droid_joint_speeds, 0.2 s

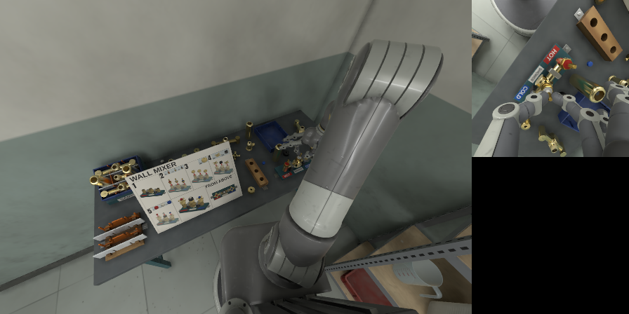R joints 31 27 -6 112 6 51 -119, 496 -248 135, 11 16 -98, 56 80 19, 3, tips 0 -15 175, 30 104 171, 0 11 177, -30 104 172. Torso joints 809. Camera 13 147 820, 59 -8 -80, -13 -99 0

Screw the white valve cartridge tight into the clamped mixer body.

[-0.40, -0.15, -0.40, 0.31, 0.47, -0.53, 1.76, 1.00, 0.000, 0.000, 0.000, 0.000, -0.022, 0.014, 0.000, 0.000, 0.000, 0.000, -0.029, 0.018, 0.000]
